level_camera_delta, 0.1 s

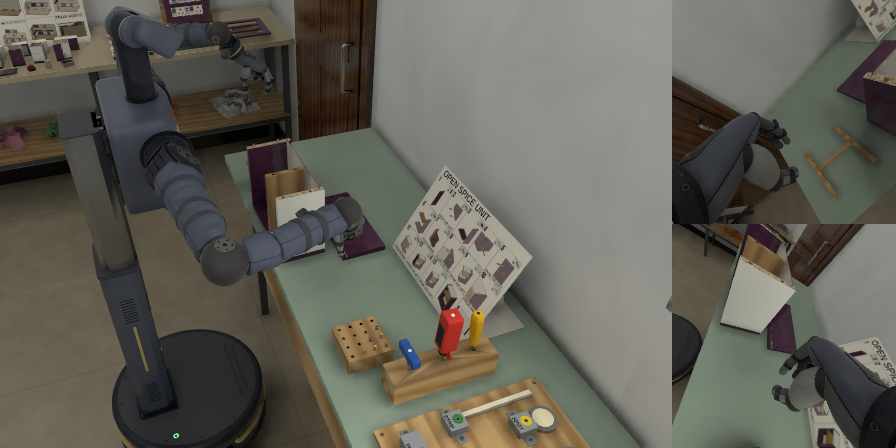R 20 1026 1180, 0 100 1, 7 -1 100, 9, tips 15 30 124, 15 64 126, 6 44 74, -10 41 66, -21 39 60. L -255 925 1852, 0 100 0, -99 0 -14, 36, tips 15 -21 124, 23 -72 125, 6 -72 125, -10 -40 66, -22 -39 60. Base. Camera 2086, 0 63 78, 100 -1 0

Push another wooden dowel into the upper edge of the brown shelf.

R525524459499503499499t500500500i500500500m500500500r500500500l500500500 L500500500500500500499t500500500i500501500m500500500r500499499l500500500 B500500500
